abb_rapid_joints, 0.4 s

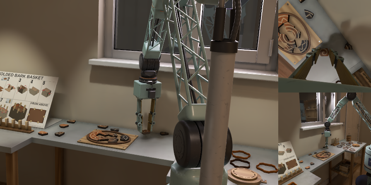R joints 60 33 113 -1 31 -12, 382 -615 67, 2 -5 -100, -74 -68 2, 43. Torso joints 17. Base. Camera -63 946 586, 29 -93 -21, -95 -31 5
MoveAbsJ [60.0,32.6,113.1,-0.7,31.2,-12.0], vmax, fine, tool0;
g_MoveTo 42.9;
Set_torso [16.9];
Set_base [0.0,0.0,0.0];

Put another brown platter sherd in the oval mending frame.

MoveAbsJ [54.7,33.2,110.4,1.9,35.3,-50.6], vmax, fine, tool0;
g_MoveTo 39.4;
Set_base [-0.1,0.1,0.0];
